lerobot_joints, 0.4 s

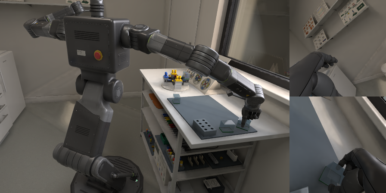R joints 106 114 -135 61 138 -37 -66, 148 -761 868, 0 0 -100, 97 -24 0, 23, tips 15 19 124, 15 72 125, 7 43 74, -10 40 66, -21 39 59. L joints 58 83 -29 132 29 -111 71, 375 500 1274, 33 47 -82, -47 -67 -57, 96, tips 15 12 123, 21 -106 124, 4 -106 125, -13 -107 122, -28 -104 102. Torso joints 377. Base. Camera -824 -607 1367, 84 35 -41, 40 -91 4
{"right_j1.pos": 106.4, "right_j2.pos": 114.0, "right_j3.pos": -135.2, "right_j4.pos": 61.4, "right_j5.pos": 138.4, "right_j6.pos": -36.5, "right_j7.pos": -65.7, "right_grip.pos": 24, "right_thumb_x.pos": 15.3, "right_thumb_y.pos": 19.5, "right_thumb_z.pos": 124.3, "right_index_x.pos": 15.1, "right_index_y.pos": 72.1, "right_index_z.pos": 125.3, "right_middle_x.pos": 6.7, "right_middle_y.pos": 43.4, "right_middle_z.pos": 74.0, "right_ring_x.pos": -9.8, "right_ring_y.pos": 40.5, "right_ring_z.pos": 65.9, "right_little_x.pos": -21.5, "right_little_y.pos": 38.8, "right_little_z.pos": 59.1, "left_j1.pos": 57.7, "left_j2.pos": 82.9, "left_j3.pos": -29.0, "left_j4.pos": 131.7, "left_j5.pos": 28.6, "left_j6.pos": -110.9, "left_j7.pos": 70.8, "left_grip.pos": 100, "left_thumb_x.pos": 15.1, "left_thumb_y.pos": 12.0, "left_thumb_z.pos": 123.1, "left_index_x.pos": 21.1, "left_index_y.pos": -105.7, "left_index_z.pos": 124.2, "left_middle_x.pos": 4.0, "left_middle_y.pos": -106.2, "left_middle_z.pos": 125.3, "left_ring_x.pos": -12.5, "left_ring_y.pos": -106.9, "left_ring_z.pos": 121.5, "left_little_x.pos": -28.1, "left_little_y.pos": -104.4, "left_little_z.pos": 102.2, "t1.pos": 376.8, "forward.pos": 0.0, "left.pos": 0.0, "turn_left.pos": 0.0}

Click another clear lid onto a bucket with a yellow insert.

{"right_j1.pos": 103.8, "right_j2.pos": 114.2, "right_j3.pos": -132.6, "right_j4.pos": 62.9, "right_j5.pos": 137.6, "right_j6.pos": -36.5, "right_j7.pos": -64.3, "right_grip.pos": 6, "right_thumb_x.pos": 17.5, "right_thumb_y.pos": 46.1, "right_thumb_z.pos": 117.7, "right_index_x.pos": 18.6, "right_index_y.pos": 46.7, "right_index_z.pos": 117.9, "right_middle_x.pos": 6.7, "right_middle_y.pos": 43.5, "right_middle_z.pos": 68.6, "right_ring_x.pos": -9.8, "right_ring_y.pos": 40.5, "right_ring_z.pos": 61.1, "right_little_x.pos": -20.5, "right_little_y.pos": 40.0, "right_little_z.pos": 55.6, "left_j1.pos": 57.7, "left_j2.pos": 82.9, "left_j3.pos": -29.0, "left_j4.pos": 131.7, "left_j5.pos": 28.6, "left_j6.pos": -110.8, "left_j7.pos": 70.8, "left_grip.pos": 100, "left_thumb_x.pos": 15.1, "left_thumb_y.pos": 12.0, "left_thumb_z.pos": 123.1, "left_index_x.pos": 21.1, "left_index_y.pos": -105.7, "left_index_z.pos": 124.2, "left_middle_x.pos": 4.0, "left_middle_y.pos": -106.2, "left_middle_z.pos": 125.3, "left_ring_x.pos": -12.5, "left_ring_y.pos": -106.9, "left_ring_z.pos": 121.5, "left_little_x.pos": -28.1, "left_little_y.pos": -104.4, "left_little_z.pos": 102.2, "t1.pos": 376.8, "forward.pos": 0.0, "left.pos": 0.0, "turn_left.pos": 0.0}
